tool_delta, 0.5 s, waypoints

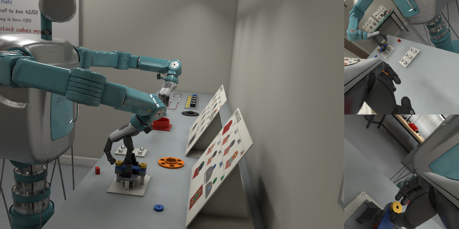R -150 449 1092, -1 100 1, -99 -1 10, 27, tips 15 26 124, 24 67 125, 6 68 125. L -17 387 1620, 0 100 0, 29 0 96, 20, tips 17 -22 106, 17 -72 107, 6 -43 74. Base. Camera 533, 2 24 97, 100 -7 0

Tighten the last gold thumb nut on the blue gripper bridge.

R500498502500502407501t500500500i499501500m501501500 L500500501500500500501t500500500i500500500m500500500 B500500500
